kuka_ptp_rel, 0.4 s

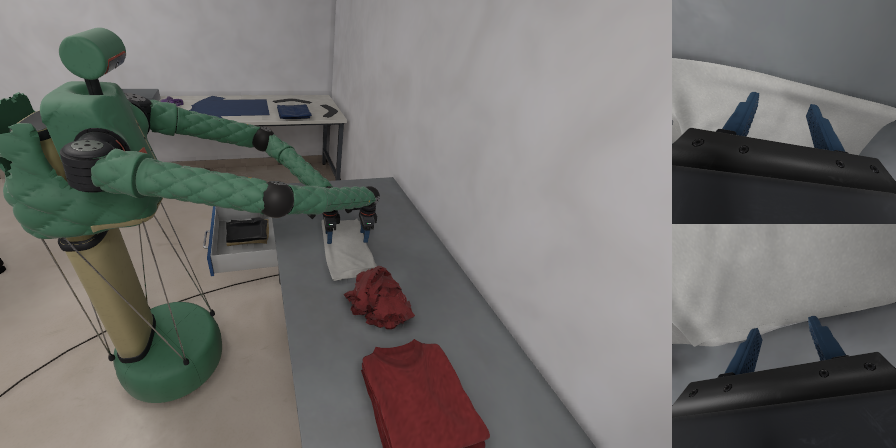R joints 82 16 -107 51 96 -70 40, 1013 -112 868, 0 0 -100, 9 100 0, 62. L joints 73 13 -91 75 75 -81 58, 849 -98 869, 0 0 -100, 9 100 0, 63. Torso joints 782. Base. Camera 569 -1282 1814, 21 79 -58, 98 -21 5

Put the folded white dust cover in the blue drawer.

R: PTP_REL {A1 0.02, A2 0.25, A3 0.11, A4 0.41, A5 -0.14, A6 0.36, A7 0.21}
R: GRIP(64.9)
L: PTP_REL {A1 -0.03, A2 0.01, A3 -0.01, A4 0.02, A5 0.02, A6 -0.09, A7 0.15}
